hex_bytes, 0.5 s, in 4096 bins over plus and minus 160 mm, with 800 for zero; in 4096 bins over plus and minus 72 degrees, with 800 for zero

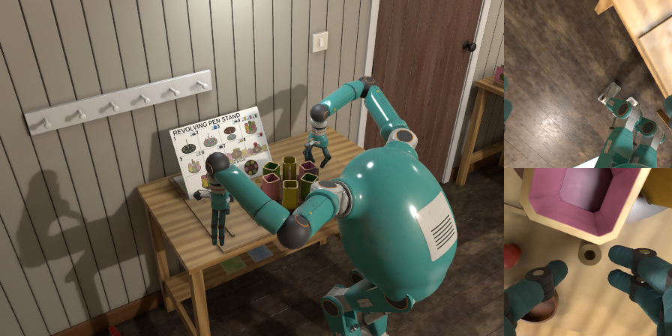R 236 1091 1688, 0 100 0, -78 0 63, 34, tips 0 -26 145, 12 25 147, -12 25 147. L -128 989 1176, 0 100 0, 15 0 99, 126, tips 0 75 145, 12 -74 147, -12 -74 147. Base. Camera 1998, -2 55 84, 100 3 0

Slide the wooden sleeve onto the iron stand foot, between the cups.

803802889800800800BA5800800800800800800800800800800800800800800800000800800800800800800800800800800800800
